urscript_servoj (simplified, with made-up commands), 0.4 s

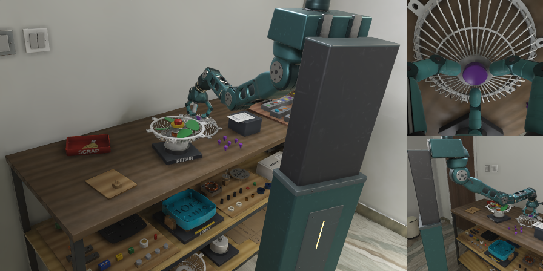R joints 0 51 49 17 -63 153, 696 28 871, 0 0 -100, -91 -41 0, 45, tips 0 -31 136, 26 15 136, -27 16 136. Torso joints 644. Base. Camera -718 627 1530, 82 -37 -44, -38 -92 7
servoj([0.0015, 0.8927, 0.8482, 0.3001, -1.1068, 2.6705])
rq_move(178)
set_thumb([0.000, -0.031, 0.136])
set_index([0.026, 0.015, 0.136])
set_middle([-0.027, 0.016, 0.136])
set_torso([0.644])
set_base([0.000, 0.000, 0.0000])

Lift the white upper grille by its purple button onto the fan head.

servoj([0.0015, 0.8932, 0.8323, 0.3026, -1.0898, 2.6645])
rq_move(177)
set_index([0.027, 0.015, 0.136])
